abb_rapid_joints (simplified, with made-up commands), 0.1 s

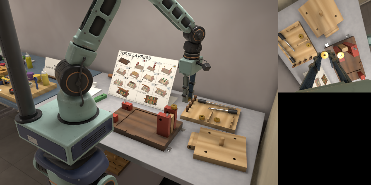R joints 29 26 -7 105 4 48 -120, 423 -272 1030, 2 -1 -100, -99 15 -2, 28. Torso joints 431. Base. Camera -441 -556 1500, 75 47 -45, 53 -85 0
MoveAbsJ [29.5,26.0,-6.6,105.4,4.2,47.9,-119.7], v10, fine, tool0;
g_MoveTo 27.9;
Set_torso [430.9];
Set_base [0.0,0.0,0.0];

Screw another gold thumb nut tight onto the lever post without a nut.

MoveAbsJ [31.1,19.0,-7.1,114.0,3.6,46.9,-121.3], v400, fine, tool0;
g_MoveTo 0.0;
Set_base [0.0,-0.1,0.0];
